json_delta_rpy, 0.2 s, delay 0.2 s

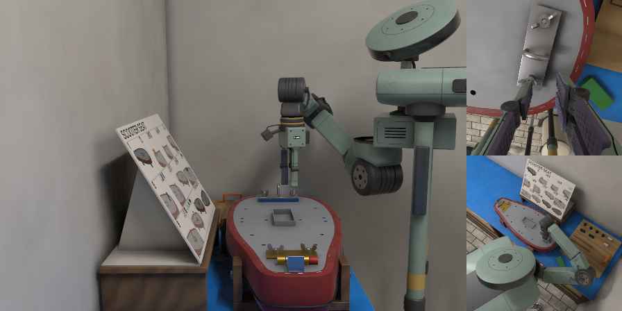R 438 140 176, 0 1 -100, 57 -82 0, 29. Base. Camera 62 1453 451, 38 -91 -15, -92 -38 -2

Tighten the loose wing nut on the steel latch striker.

{"arm": {"position": {"x": -0.4, "y": 2.3, "z": -8.1}}}
